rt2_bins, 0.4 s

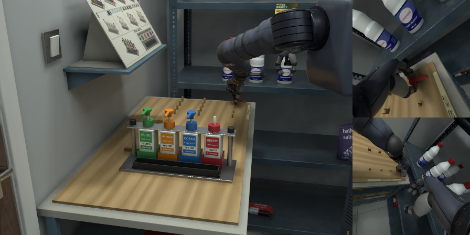R 537 -89 201, 0 0 -100, 94 34 0, 38, tips 15 20 124, 24 73 125, 6 73 125, -10 40 66, -22 39 60. L 722 53 40, 13 7 -99, -94 33 -10, 20, tips 15 -29 124, 24 -65 125, 6 -65 125, -10 -40 65, -21 -39 59. Base. Camera -867 866 610, 89 -28 -35, -31 -95 -1

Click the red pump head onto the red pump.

0 128 128 128 128 128 128 154 128 128 128 128 128 128 128 128 128 128 128 128 128 128 128 128 128 129 128 128 128 242 128 126 127 128 129 127 128 128 128 128 128 126 129 128 126 128 128 128
